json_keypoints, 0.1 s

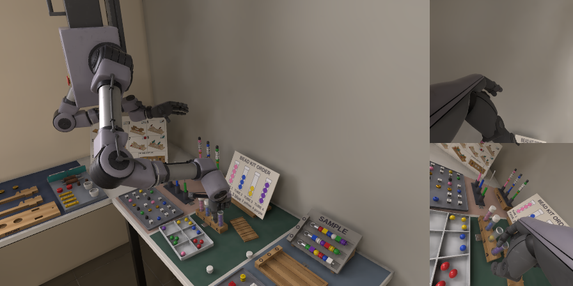R 294 -394 858, 0 0 -100, 53 85 0, 17, tips 14 24 124, 22 69 125, 5 43 74, -11 40 66, -27 38 59. L 344 107 1104, 40 -89 -22, -88 -30 -37, 96, tips 15 12 123, 26 -105 124, 5 -106 125, -16 -106 121, -40 -102 103. Base. Camera -98 -1221 1560, 39 82 -41, 90 -44 -3
{"right": {"points": [294.2, -393.9, 978.2, 284.1, -409.6, 858.2, 303.9, -378.2, 858.1], "thumb": [14.5, 23.9, 124.4], "index": [22.4, 68.8, 125.4], "middle": [5.0, 43.3, 74.0], "ring": [-11.3, 40.2, 66.0], "little": [-27.1, 38.0, 59.3]}, "left": {"points": [296.2, 213.8, 1130.0, 293.1, 89.3, 1082.4, 395.1, 124.6, 1125.0], "thumb": [15.0, 12.1, 123.1], "index": [25.9, -105.4, 124.4], "middle": [5.0, -106.2, 125.3], "ring": [-16.1, -106.0, 121.4], "little": [-39.7, -102.0, 103.2]}, "base": [0.0, 0.0, 0.000]}

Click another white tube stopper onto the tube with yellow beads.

{"right": {"points": [313.5, -448.1, 968.2, 303.1, -463.7, 848.2, 323.4, -432.4, 848.1], "thumb": [14.6, 24.0, 124.4], "index": [22.4, 69.5, 125.9], "middle": [5.0, 43.3, 74.1], "ring": [-11.4, 40.2, 66.1], "little": [-27.4, 37.9, 59.4]}, "left": {"points": [296.0, 214.3, 1130.1, 293.0, 89.8, 1082.6, 395.0, 125.2, 1125.1], "thumb": [15.0, 12.0, 123.1], "ring": [-16.2, -106.1, 121.3]}, "base": [-0.1, 0.0, 0.000]}
